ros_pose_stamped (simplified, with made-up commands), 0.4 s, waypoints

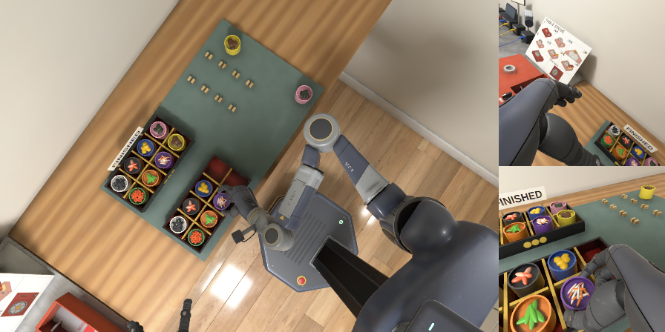R 475 21 59, 44 43 -79, 72 -70 2, 33, tips 15 13 124, 15 77 125, 6 45 63, -10 43 56, -22 42 51. L 436 246 412, 66 -45 -60, -53 -84 4, 96, tips 15 12 123, 21 -106 124, 4 -106 125, -13 -107 122, -28 -104 102. Camera 450 -70 1060, 2 -5 -100, -82 -57 1
right_pose: {position: {x: 0.4754, y: 0.0207, z: 0.0588}, orientation: {x: -0.870, y: -0.370, z: -0.304, w: 0.120}}
right_gripper: {position: 0.0328}
right_thumb: {thumb_x: 0.0155, thumb_y: 0.0133, thumb_z: 0.1243}
right_index: {index_x: 0.0150, index_y: 0.0775, index_z: 0.1255}
right_middle: {middle_x: 0.0065, middle_y: 0.0446, middle_z: 0.0632}
right_ring: {ring_x: -0.0101, ring_y: 0.0426, ring_z: 0.0559}
right_little: {little_x: -0.0220, little_y: 0.0417, little_z: 0.0507}
left_pose: {position: {x: 0.4355, y: 0.2461, z: 0.4116}, orientation: {x: 0.861, y: -0.240, z: 0.425, w: 0.142}}
left_gripper: {position: 0.0960}
left_thumb: {thumb_x: 0.0150, thumb_y: 0.0120, thumb_z: 0.1231}
left_index: {index_x: 0.0211, index_y: -0.1056, index_z: 0.1242}
left_middle: {middle_x: 0.0040, middle_y: -0.1062, middle_z: 0.1253}
left_ring: {ring_x: -0.0126, ring_y: -0.1069, ring_z: 0.1215}
left_little: {little_x: -0.0282, little_y: -0.1044, little_z: 0.1022}

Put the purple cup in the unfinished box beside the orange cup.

right_pose: {position: {x: 0.4752, y: 0.0042, z: 0.0840}, orientation: {x: -0.873, y: -0.360, z: -0.308, w: 0.117}}
right_gripper: {position: 0.0417}
right_thumb: {thumb_x: 0.0154, thumb_y: 0.0080, thumb_z: 0.1243}
right_index: {index_x: 0.0149, index_y: 0.0845, index_z: 0.1255}
right_middle: {middle_x: 0.0065, middle_y: 0.0441, middle_z: 0.0687}
right_ring: {ring_x: -0.0101, ring_y: 0.0421, ring_z: 0.0594}
right_little: {little_x: -0.0220, little_y: 0.0407, little_z: 0.0542}
left_pose: {position: {x: 0.4356, y: 0.2465, z: 0.4117}, orientation: {x: 0.861, y: -0.239, z: 0.425, w: 0.142}}
